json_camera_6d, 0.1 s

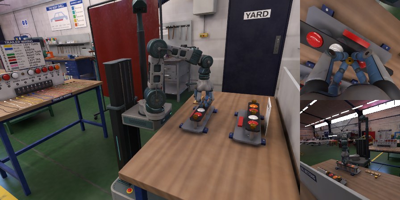R 329 24 1070, 7 93 35, 71 -29 64, 18, tips 0 -19 156, 18 0 157, 0 18 157, -19 0 156. Base. Camera 524, -7 -93 -35
{"arm": {"position": [0.329, 0.024, 1.070], "rotation": [-0.703, -0.200, 0.682, 0.707, -0.294, 0.643], "gripper": 0.018, "thumb": [0.000, -0.019, 0.156], "index": [0.018, 0.000, 0.157], "middle": [0.000, 0.018, 0.157], "ring": [-0.019, 0.000, 0.156]}, "base": [0.000, 0.000, 0.000]}

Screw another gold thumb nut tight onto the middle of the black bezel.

{"arm": {"position": [0.328, 0.024, 1.069], "rotation": [-0.282, -0.318, 0.905, 0.957, -0.160, 0.242], "gripper": 0.004, "thumb": [0.000, -0.006, 0.150], "index": [-0.003, 0.000, 0.145], "middle": [0.000, -0.003, 0.145], "ring": [0.001, 0.000, 0.145]}, "base": [0.000, 0.000, 0.000]}
